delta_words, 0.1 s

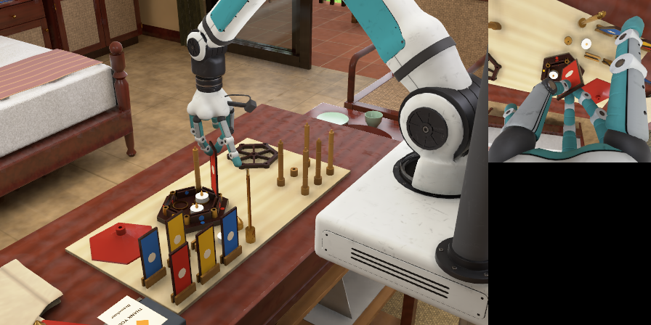R -100 645 1241, -2 100 -1, -96 -2 -27, 4, tips 0 -10 147, 104 -33 137, 7 8 148, -7 8 147, -105 -34 136. Base. Camera 875, -2 49 87, 100 4 0

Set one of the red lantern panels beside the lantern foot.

R left 1 down 10 away 17 cw 9 close 4t500503498i505498496m497496498r503497498l498500498 B500500500
